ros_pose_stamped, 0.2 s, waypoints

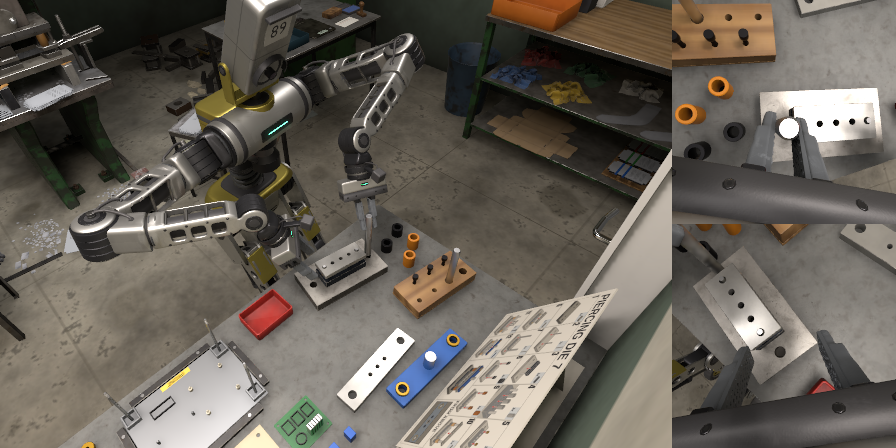R 387 -214 144, 35 35 -87, 71 -70 0, 65. L 430 -37 150, 41 -28 -87, -57 -82 0, 17. Base. Camera 836 -658 935, -44 53 -73, 79 61 -3
right_pose: {position: {x: 0.3866, y: -0.2137, z: 0.1440}, orientation: {x: -0.892, y: -0.372, z: -0.238, w: 0.099}}
right_gripper: {position: 0.0649}
left_pose: {position: {x: 0.4300, y: -0.0372, z: 0.1503}, orientation: {x: 0.922, y: -0.288, z: 0.246, w: 0.077}}
left_gripper: {position: 0.0174}
base: {forward: 0.0000, left: 0.0000, turn_left: 0.000}

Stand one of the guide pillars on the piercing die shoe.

left_pose: {position: {x: 0.4291, y: -0.0373, z: 0.1454}, orientation: {x: 0.922, y: -0.287, z: 0.246, w: 0.077}}
left_gripper: {position: 0.0078}
